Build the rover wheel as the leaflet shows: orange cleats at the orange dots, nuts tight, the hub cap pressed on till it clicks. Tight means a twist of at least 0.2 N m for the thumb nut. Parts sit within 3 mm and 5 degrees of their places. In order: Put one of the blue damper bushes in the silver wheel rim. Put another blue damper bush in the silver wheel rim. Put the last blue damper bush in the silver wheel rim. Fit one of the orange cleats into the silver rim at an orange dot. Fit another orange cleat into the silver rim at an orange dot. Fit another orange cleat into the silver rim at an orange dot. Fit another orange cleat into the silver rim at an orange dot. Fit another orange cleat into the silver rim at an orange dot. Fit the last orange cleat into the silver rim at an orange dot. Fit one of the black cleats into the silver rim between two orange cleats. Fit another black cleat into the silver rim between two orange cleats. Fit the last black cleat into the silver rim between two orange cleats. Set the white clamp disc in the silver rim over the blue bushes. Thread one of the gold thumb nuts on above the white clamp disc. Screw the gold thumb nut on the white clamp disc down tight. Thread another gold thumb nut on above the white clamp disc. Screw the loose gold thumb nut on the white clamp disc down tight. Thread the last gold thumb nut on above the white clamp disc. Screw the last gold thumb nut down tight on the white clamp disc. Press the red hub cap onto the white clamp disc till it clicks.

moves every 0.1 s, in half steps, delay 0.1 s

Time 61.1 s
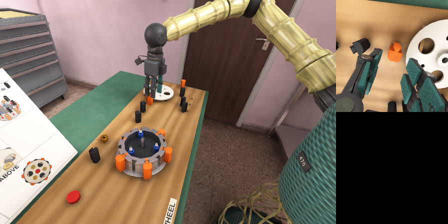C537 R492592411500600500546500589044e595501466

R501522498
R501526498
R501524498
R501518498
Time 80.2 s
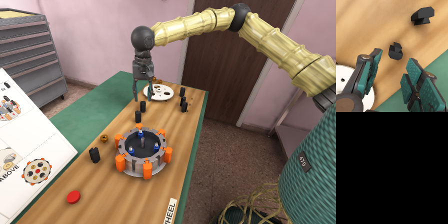C537 R481595403500600500402500481044e583518466

hold
R501502498
R500500500500500500460
R500500500500500500460
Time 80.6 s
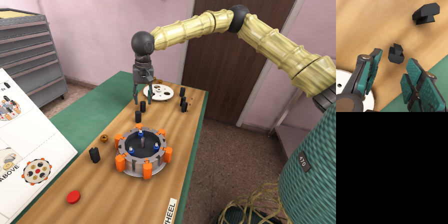C537 R481598403500600500402500482044e582519466

R499498497500500500460
R499498497500500500474
hold
hold
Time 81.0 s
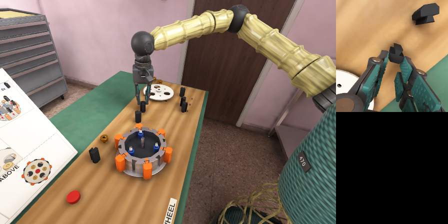C537 R481598403500600500402500482022e582519466

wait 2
R501480498
R503456495500502500500
R509432478500508500500
R516422456501514498500
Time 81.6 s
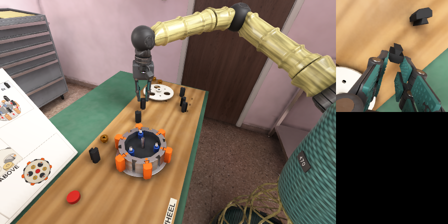C537 R482590401499600500401499485022e583515465

R524428428501520498500
R531446406501524498500e486460470
R535468395500528500500e479464466
R538486391500528500500e476468463
